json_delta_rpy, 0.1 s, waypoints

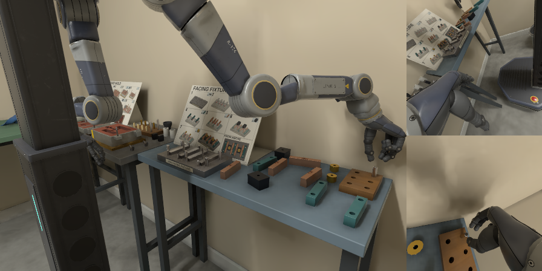R 583 -534 909, 0 0 -100, 72 -70 -1, 22, tips 15 28 125, 24 65 125, 6 66 125, -10 40 66, -21 40 59. L 53 320 838, 0 0 -100, -70 71 0, 96, tips 15 12 123, 21 -106 124, 4 -106 125, -13 -107 122, -28 -104 102. Base. Camera -251 -640 1203, 68 67 -30, 69 -72 -4

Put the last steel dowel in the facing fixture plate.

{"right": {"position": {"x": 0.0, "y": 0.0, "z": -4.0}, "rotation": {"roll": -0.3, "pitch": -0.1, "yaw": 0.0}, "grip": 0.24, "thumb": {"thumb_x": 0.0, "thumb_y": 0.1, "thumb_z": 0.0}, "index": {"index_x": 0.0, "index_y": -0.1, "index_z": 0.0}, "little": {"little_x": -0.7, "little_y": 0.1, "little_z": -0.4}}, "left": {"position": {"x": -0.2, "y": 1.1, "z": 0.2}}, "base": {"forward": -0.5, "left": -0.1, "turn_left": 0.0}}
